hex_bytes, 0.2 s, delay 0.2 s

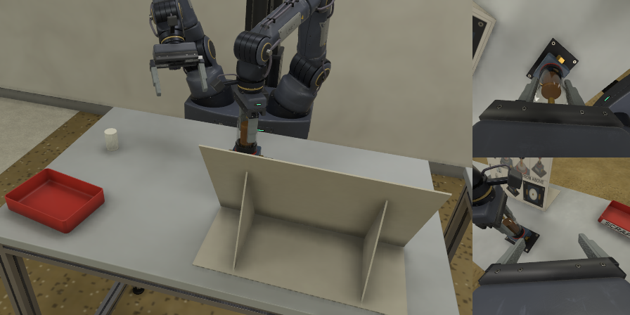R -119 471 1013, 24 64 -73, -95 0 -31, 110. L 54 559 955, 0 100 0, -32 0 95, 53. Base. Camera 668, 3 56 83, 100 -5 0

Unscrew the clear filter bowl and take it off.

800800800800800800000800800800800800800662800800800
